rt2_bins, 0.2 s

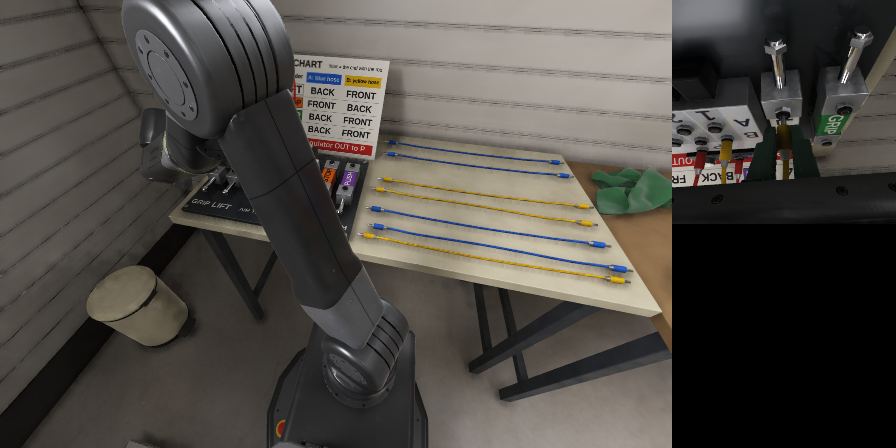R 427 450 90, 65 -1 -76, 0 100 -1, 13. Base. Head 13 48. Camera -93 19 506, 65 15 -74, 23 -97 0

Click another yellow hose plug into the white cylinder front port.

0 128 127 124 129 130 128 254 128 128 128 128 128
